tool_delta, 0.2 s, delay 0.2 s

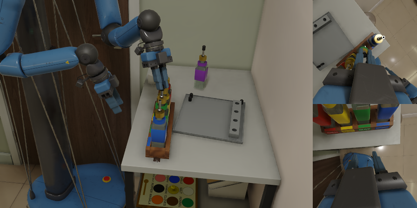R -127 677 1035, 43 90 0, -1 0 -100, 45. L 33 579 1018, 22 90 -36, -85 0 -53, 14. Base. Camera 807, 1 54 84, 100 -2 0

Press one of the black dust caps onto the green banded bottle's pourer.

R500500500 L498501505500499500514 B500500500
